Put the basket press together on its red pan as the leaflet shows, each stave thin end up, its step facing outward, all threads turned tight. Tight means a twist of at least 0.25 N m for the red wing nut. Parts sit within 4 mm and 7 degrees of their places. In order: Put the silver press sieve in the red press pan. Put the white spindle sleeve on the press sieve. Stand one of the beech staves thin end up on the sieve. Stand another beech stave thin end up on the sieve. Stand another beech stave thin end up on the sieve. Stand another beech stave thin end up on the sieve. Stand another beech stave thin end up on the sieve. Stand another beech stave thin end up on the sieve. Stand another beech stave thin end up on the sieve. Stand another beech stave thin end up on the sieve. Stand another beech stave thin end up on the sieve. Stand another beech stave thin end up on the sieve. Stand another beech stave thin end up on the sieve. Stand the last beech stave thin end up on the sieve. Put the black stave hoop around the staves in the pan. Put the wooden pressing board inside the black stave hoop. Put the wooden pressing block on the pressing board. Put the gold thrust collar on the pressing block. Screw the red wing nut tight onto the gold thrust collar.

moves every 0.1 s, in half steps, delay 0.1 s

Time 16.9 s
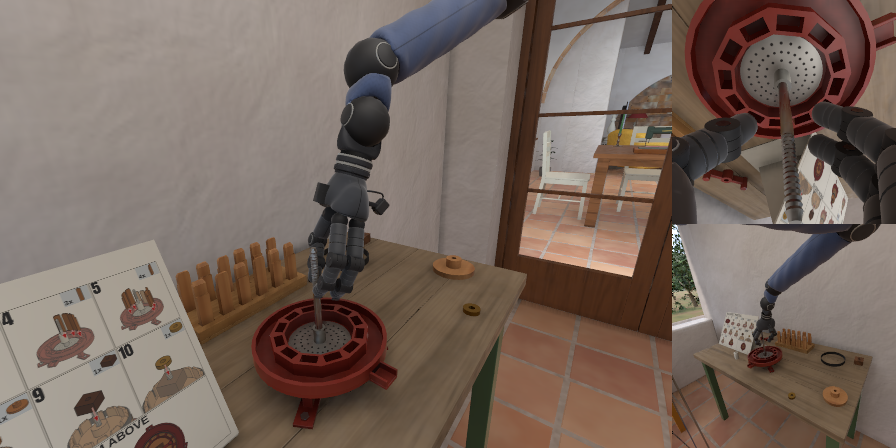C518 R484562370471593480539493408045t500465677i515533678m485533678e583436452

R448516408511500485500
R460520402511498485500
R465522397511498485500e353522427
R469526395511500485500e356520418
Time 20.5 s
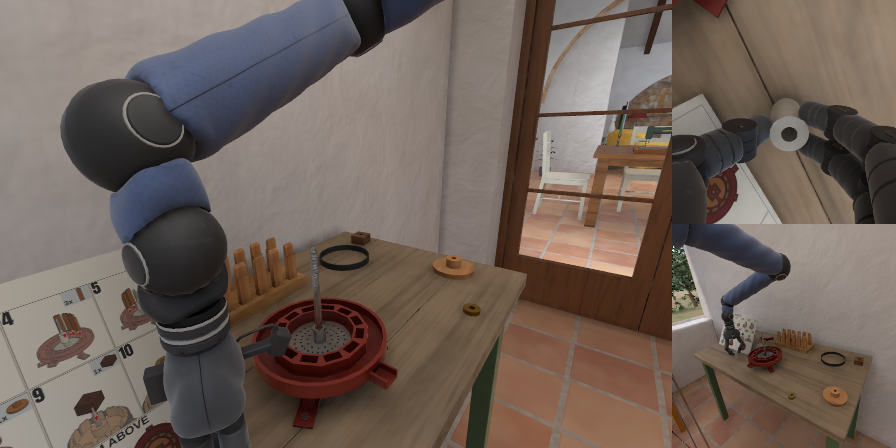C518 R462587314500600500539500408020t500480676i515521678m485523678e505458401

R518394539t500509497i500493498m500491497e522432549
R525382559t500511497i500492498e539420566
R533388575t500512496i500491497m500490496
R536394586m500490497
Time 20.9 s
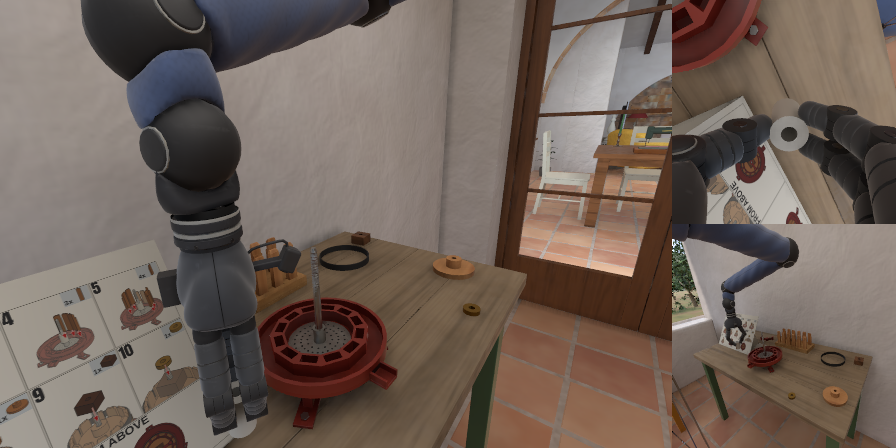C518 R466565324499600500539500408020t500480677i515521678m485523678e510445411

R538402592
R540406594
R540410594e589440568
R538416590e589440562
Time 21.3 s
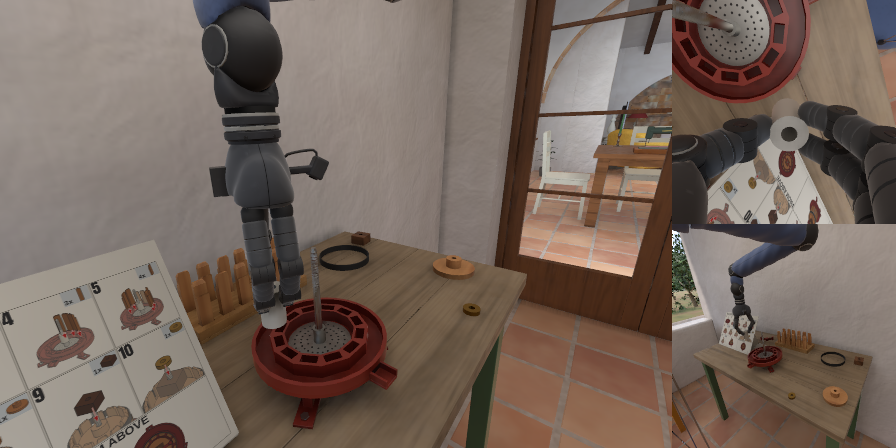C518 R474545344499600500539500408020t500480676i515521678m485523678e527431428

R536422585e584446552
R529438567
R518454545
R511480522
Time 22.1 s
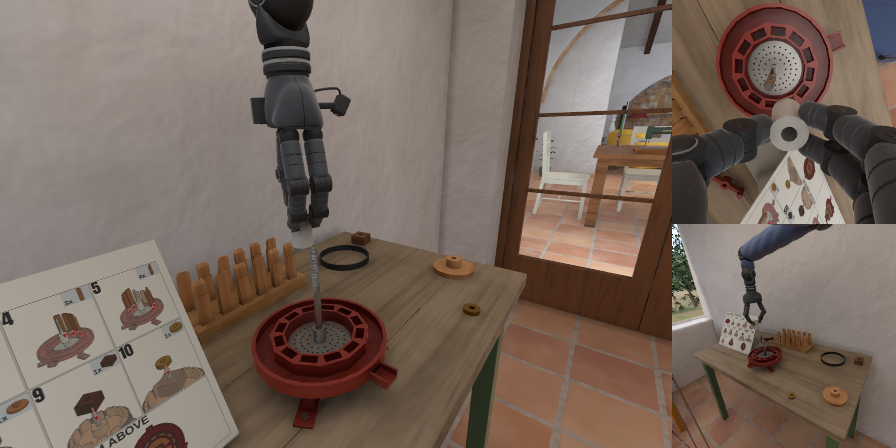C518 R481529362500600500539500408020t500480676i515521678m485523678e547418441

R516502535498500498500e529440511
R518510537e537470516
R513522527e529504515
R507526514
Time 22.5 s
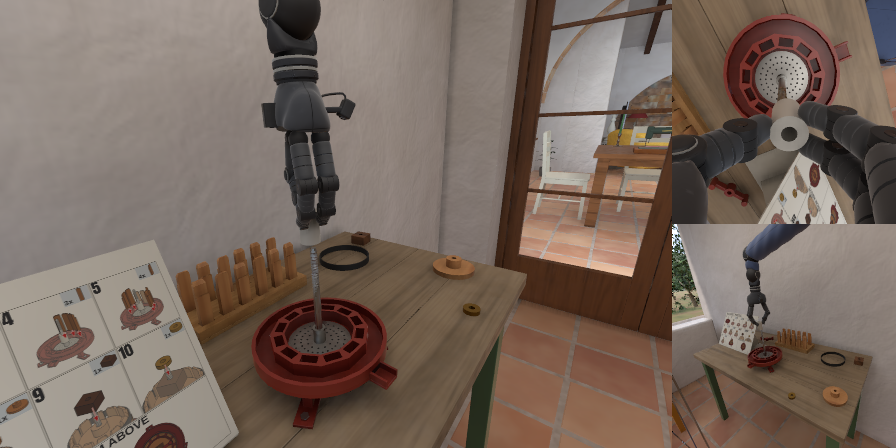C518 R484531369501600499539499408020t500480676i515521678m485523678e551411443

R502524502500500500500
R500528496
R502538496
R504558498
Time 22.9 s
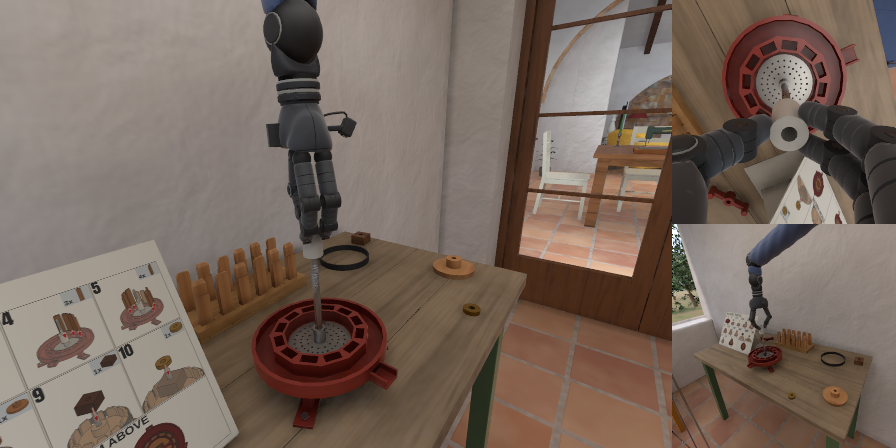C518 R484538370501600498540498408020t500480676i515521678m485523678e552414443

R502578500e492542496
R502588498
R502588498
R502582498
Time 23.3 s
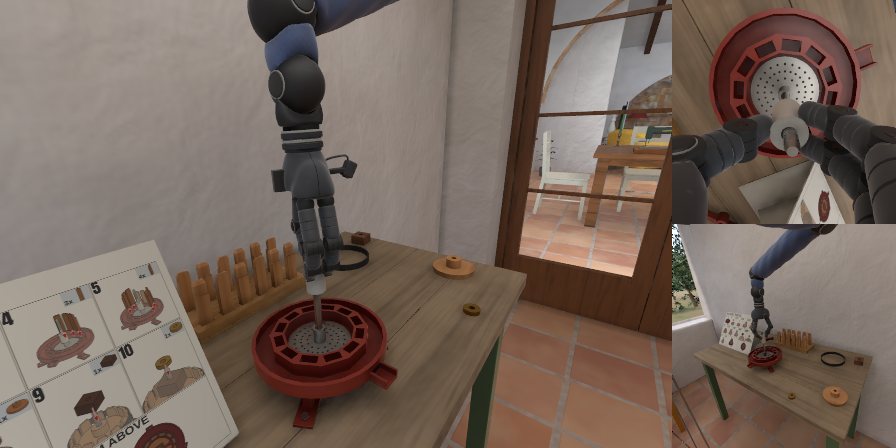C518 R484555370501600498540498408019t500480676i515521678m485523678e549422442

R502574498
R502552498
R504534498
R502514498
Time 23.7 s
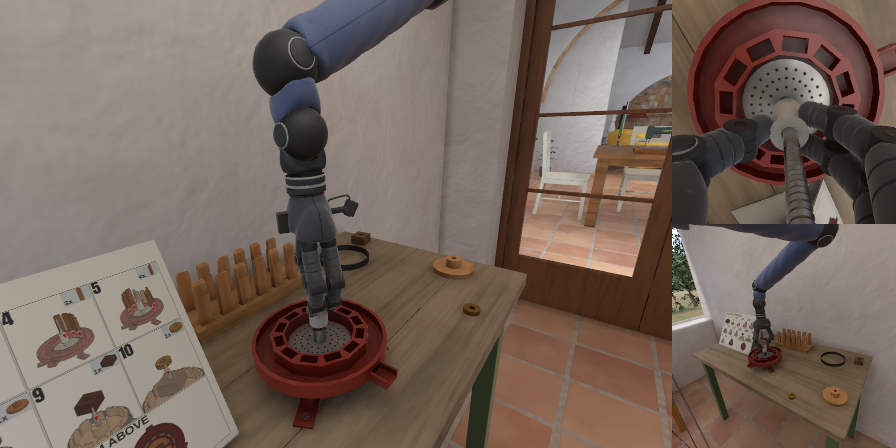C518 R484570370501600498539498408019t500480676i515521678m485523678e547431440

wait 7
Rt500505498i500495498m500495498
Rt500501500i500499500m500499500
Rt500499500i500501500m500501500
R500492498t500497500i500503500m500503500
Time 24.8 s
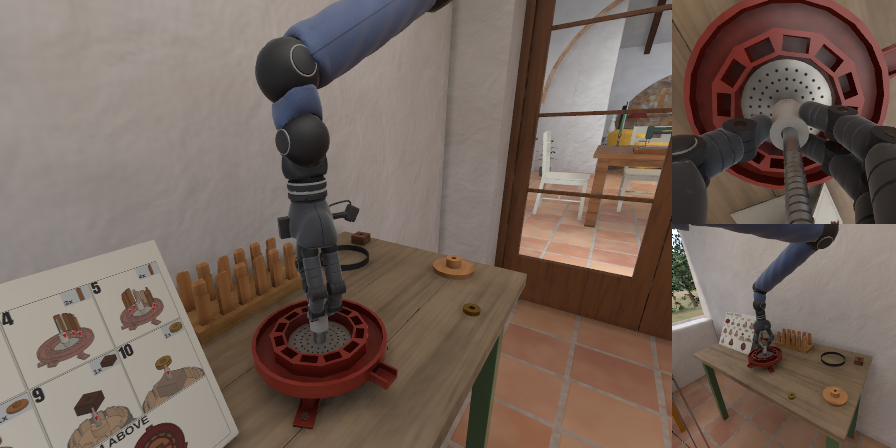C518 R484571370501600498539498408021t500479677i515522678m485524678e547433440

R500476496t500496500i500504500m500504500
R496460494t500492500i500507500m500506500
R473452483500496500500m500504500
R447454468500492500500i500502500m500501500
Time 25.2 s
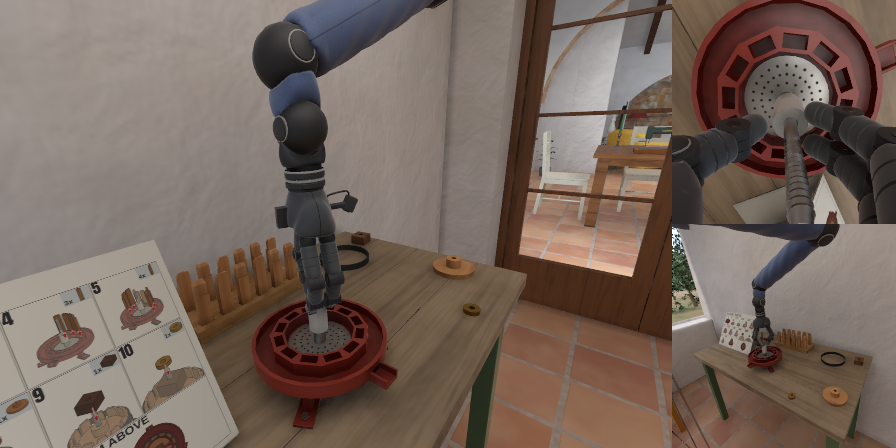C518 R483567370500600498539498408031t500474677i515526678m485528678e547431440

R414464458500488498500m500499500
R396480465500484498500
R390490495498480498500
R393492535498476500500e457488472
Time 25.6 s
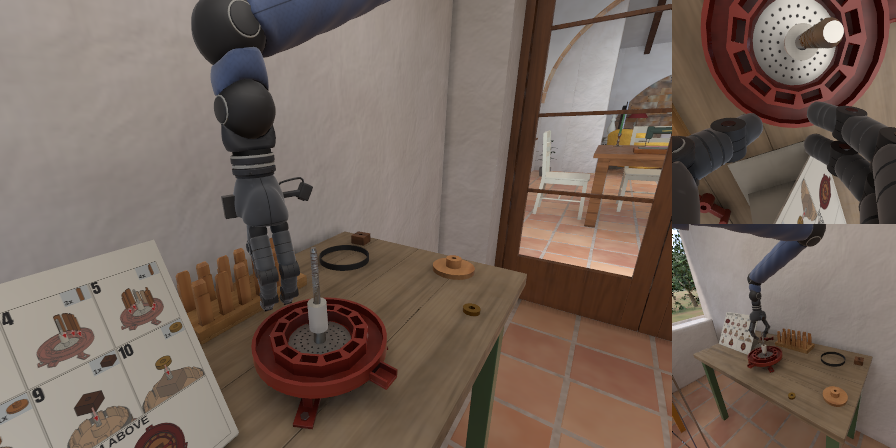C518 R464560363502600498549497413036t500470677i515529678m485529678e534428433

R407492572498474500500e471482481
R420492596498472500500e483484489
R431496605500474500500e488494491
R437500605500476500500e481498487
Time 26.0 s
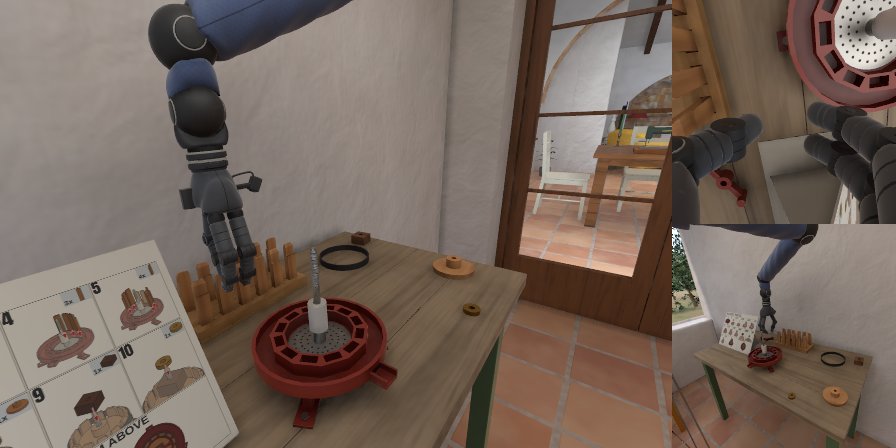C518 R444559379504600496565494424036t500470677i515528678m485529678e526425428

R440508597500476500500e477502481
R446512586500480502500e471506479
R465522560502486502500
R483526533502492502500
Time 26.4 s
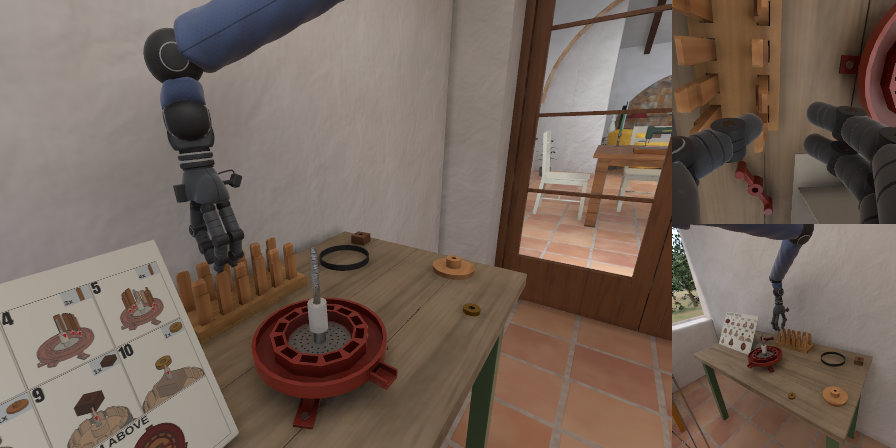C518 R432562399505600495576493435036t500470677i515528678m485529678e522424425

R496516510
R502504502
hold
hold
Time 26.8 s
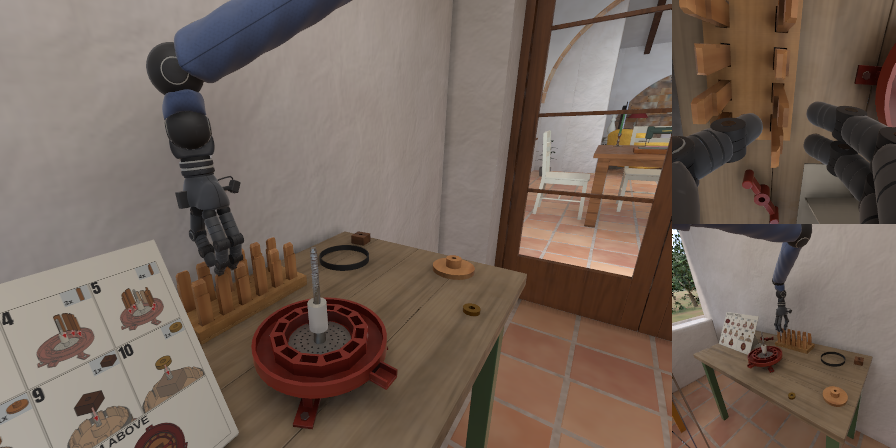C518 R430565402505600496577494437036t500470677i515528678m485529678e520426423

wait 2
R502498496
R502498496
R502498496
hold
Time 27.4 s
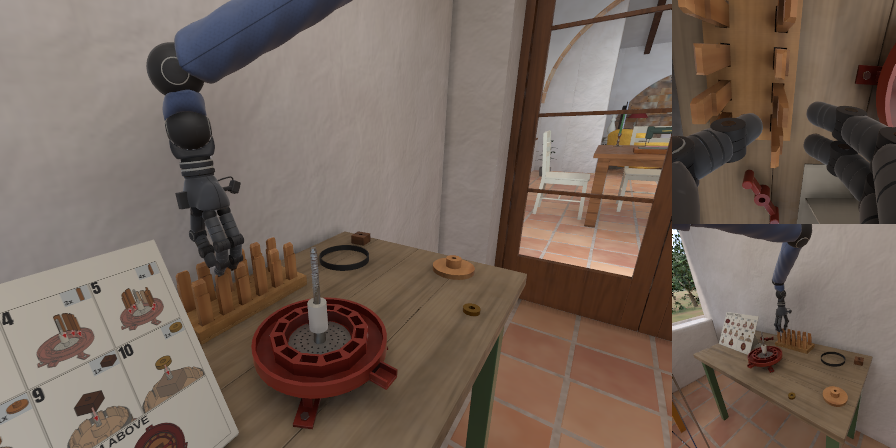C518 R430565402505600496577494437036t500470677i515528678m485529678e520426423

hold
R504518498t500505500i500496500m500495500
R506538498500502500500t500506500i500495500m500494500
R504540498t500506500i500495500m500494500
R500526500t500506500i500495500m500494500
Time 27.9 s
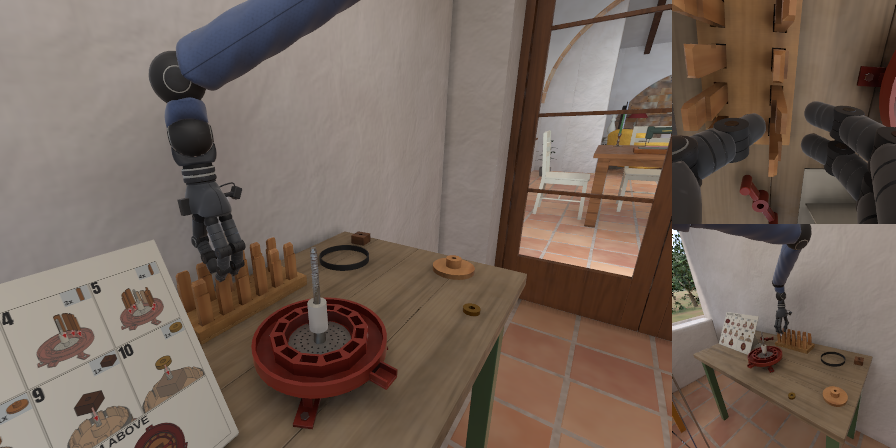C518 R431570402505600496577493437029t500474677i515525678m485525678e519429423

R502512498t500506500i500495500m500494500
R504502498t500506500i500495500m500494500
Rt500506500i500495500m500494500
Rt500506500i500495500m500494500
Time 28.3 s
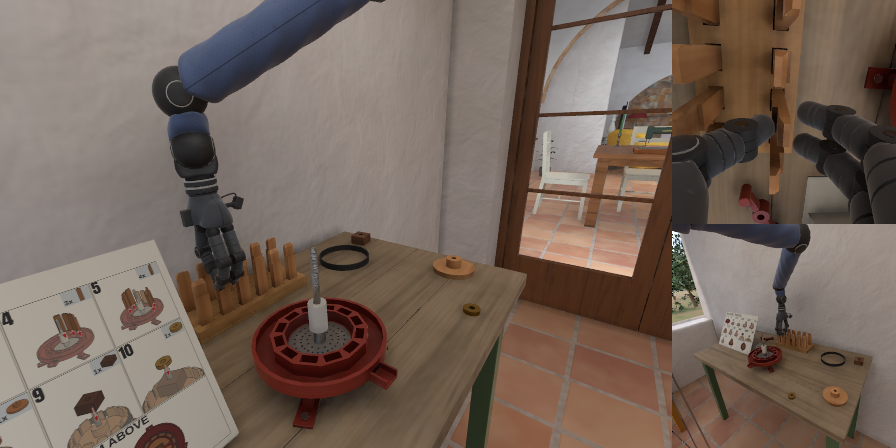C518 R431574402505600496577493436017t500480677i515520678m485519678e519432422

Rt500506500i500495500m500494500
Rt500506500i500495500m500494500
Rt500503498i500498499m500497498
R502494498t500508496i500494497m500493496
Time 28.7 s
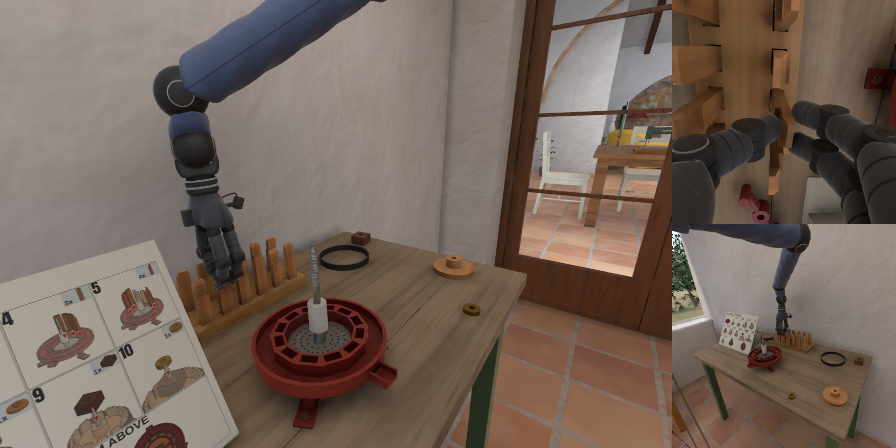C518 R431574402505600496577494436006t500486678i515515679m485513679e519432422

R502476498t500513494i500490496m500490495
R504454494500498500500t500514494i500490496m500489496
R523438479500490500500i500490496m500489496
R548434458500482500500
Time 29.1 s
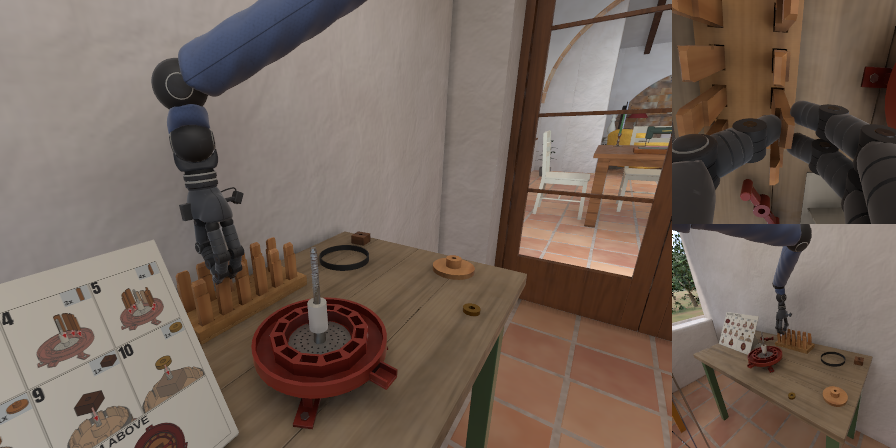C518 R431570402505600496577494437004t500487677i515515678m485513678e520429423

R575440435500470500500e533456529
R594452418500462498500e533460525
R602462411500460498500
R600468411500460498500
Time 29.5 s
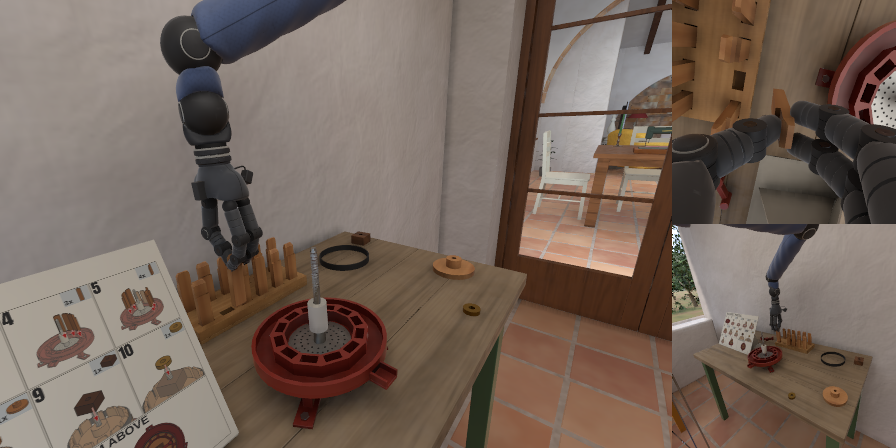C518 R445558390504600498588495453004t500487677i515514678m485512678e528420430

R591478422500462496500e517486511
R575482433500468496500e506486504
R550494456498480496500
R527506475498490498500
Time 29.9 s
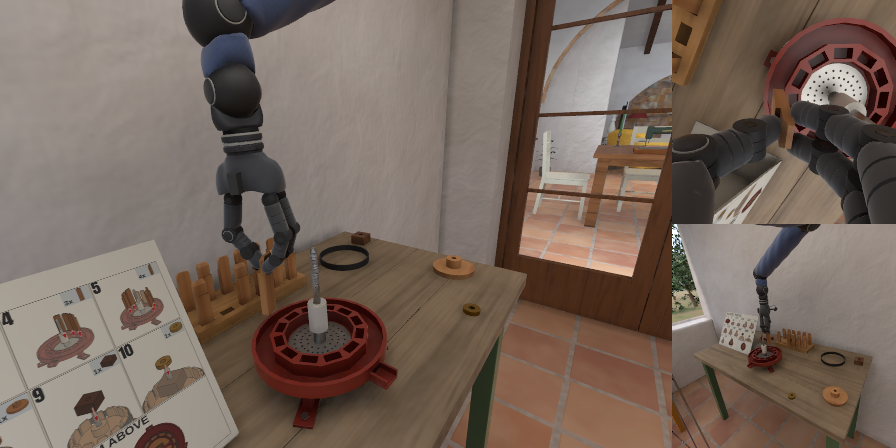C518 R464553374505600500598495479004t500487677i515514678m485512678e533415433

hold
R504502496500498498500
hold
hold
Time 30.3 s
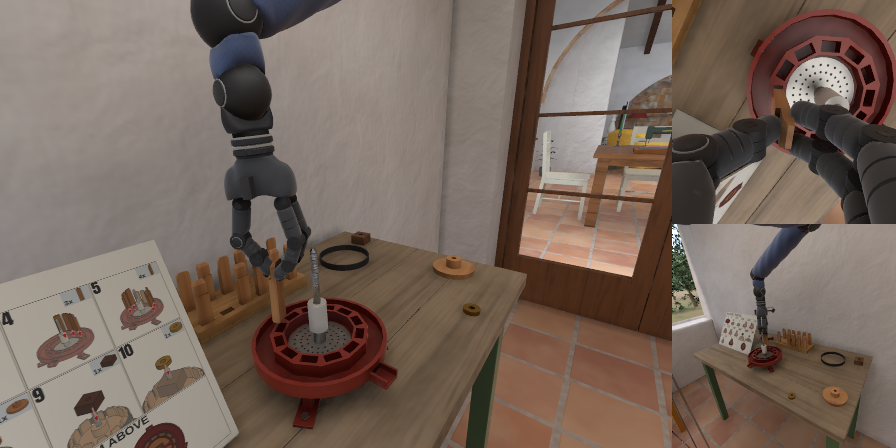C518 R467554371506600499598494483004t500487677i515514678m485512678e533416433

R500506498500492498500
R498516498500486496500
R498520498500488496500
R500520496
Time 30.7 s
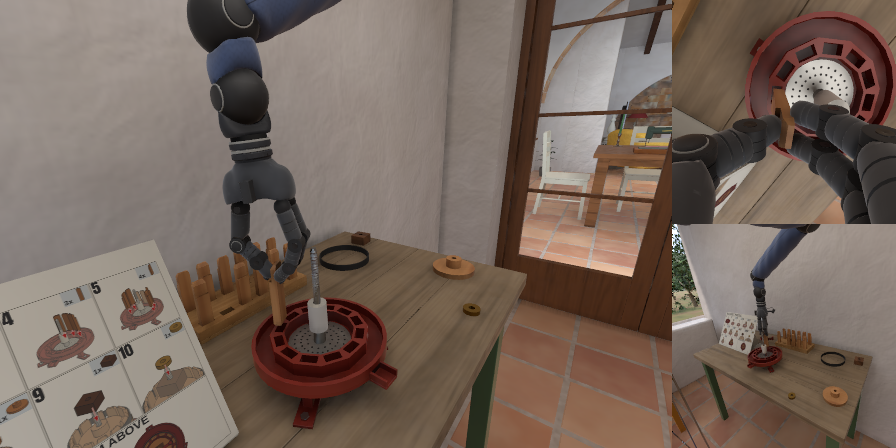C518 R467556371508600500599492489004t500487677i515514678m485512678e531417432

R502520498502500498500
R504520498502500496500
R504518496500500494500
R504518496500500492500
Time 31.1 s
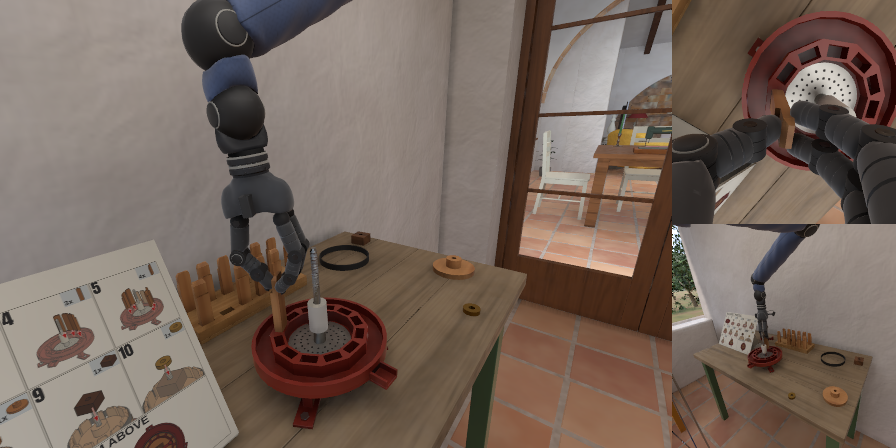C518 R467561371510599500599490491004t500487677i515514678m485513678e529419430

hold
hold
R502496498
hold
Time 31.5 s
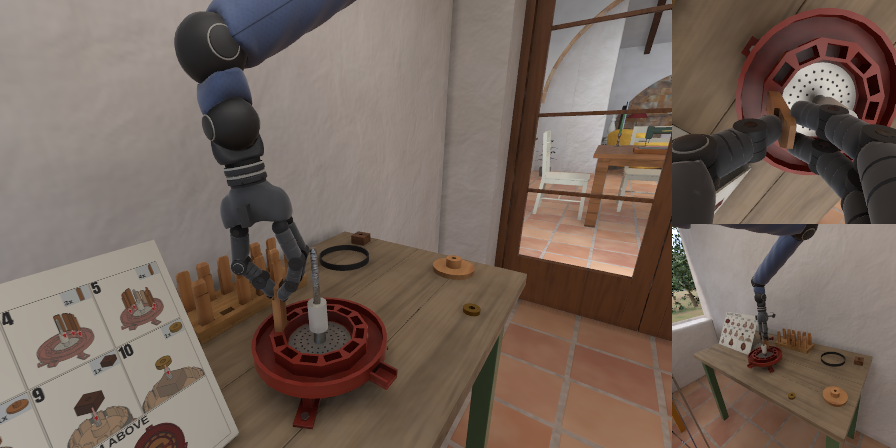C518 R467564371514599500599486491004t500488676i515515678m485513678e526421429

R502498498t500510496i500492497m500492497
Rt500503499i500497499m500497499
Rt500499500i500501500m500501500
Rt500498500i500502500m500502500
R502494498t500497500i500503500m500503500
R502478498t500496500i500504500m500504500
R500460498t500489500i500509500m500509500e504478504
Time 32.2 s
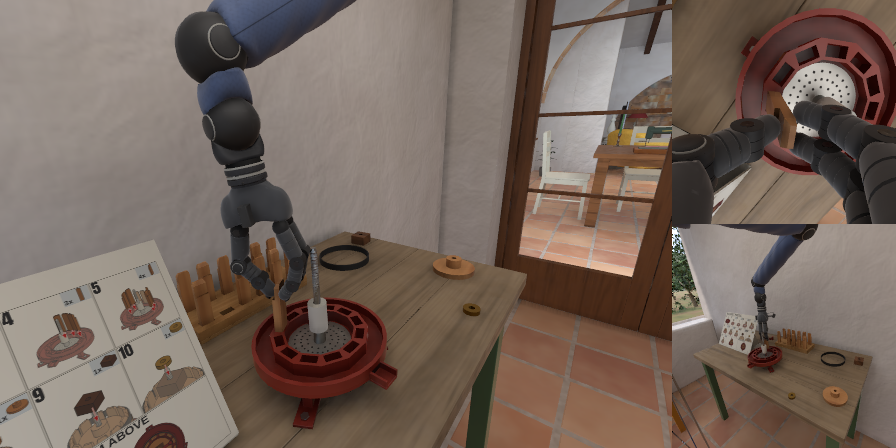C518 R467564371514599500599486491009t500485677i515517678m485515679e526421429

R492448506500504500500t500491500i500506500
R481450521500508500500i500503500
R460468550500516502500
R437488575500526504500
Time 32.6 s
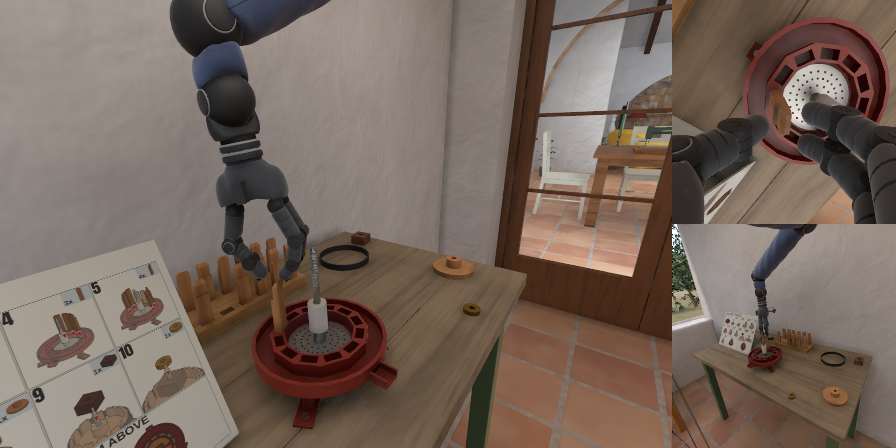C518 R465555374513599500598487488026t500475677i515524678m485524679e528416430

R424504589500530504500e498510500
R422514594500532504500e488514493
R422520594502532504500
R422524592504532506500
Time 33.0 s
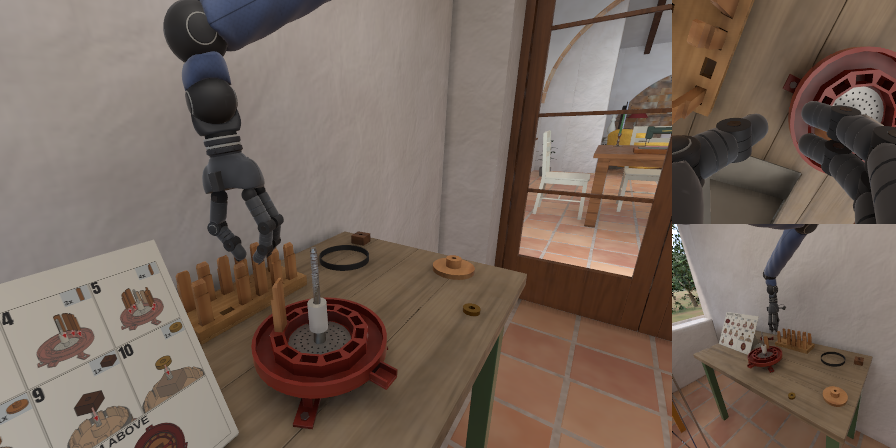C518 R450555391511599496594488468027t500475677i515524678m485524679e528417430

R426526587504530506500
R428522587504530508500
R434522581504526508500
R441520569504524506500
